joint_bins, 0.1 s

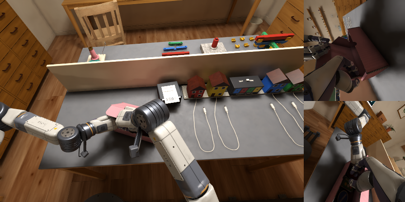R joints 88 51 -64 101 -70 81 142, 513 -160 169, 14 0 -99, 2 100 0, 12, tips 15 33 124, 24 61 125, 6 61 125, -10 40 66, -21 39 60. L joints 90 24 -94 117 23 -65 12, 577 -37 99, 84 20 -50, -23 97 -1, 8, tips 14 -32 123, 24 -53 123, 6 -57 124, -11 -43 56, -22 -41 51. Torso joints 526. Base. Camera 335 -335 696, 51 21 -83, 30 -95 -5

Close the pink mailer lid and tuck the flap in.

128 128 128 128 128 128 128 32 128 128 128 128 128 128 128 128 128 128 128 128 128 128 128 128 131 129 135 129 127 129 28 128 128 128 128 126 129 128 127 128 128 129 129 128 129 129 128 128 128 128
